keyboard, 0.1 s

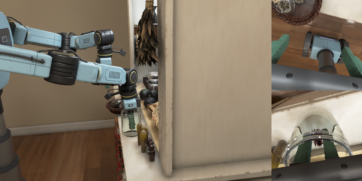R -34 464 980, 6 100 1, -12 -1 99, 22. L -147 328 1156, -1 100 0, 13 0 -99, 102. Camera 485, -1 31 95, 100 4 0

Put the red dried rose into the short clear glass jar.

R> f3 x2
